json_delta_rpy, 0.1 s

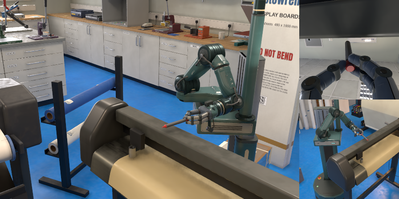R 217 401 179, 83 55 -9, -55 84 1, 1, tips 0 -10 121, 10 6 122, -10 6 123. Camera 305 1496 662, 5 -94 -35, -100 -6 1

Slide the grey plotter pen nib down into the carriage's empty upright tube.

{"arm": {"position": {"x": 8.1, "y": 0.3, "z": 4.4}, "rotation": {"roll": -1.1, "pitch": 1.9, "yaw": 0.0}, "grip": 0.00}}
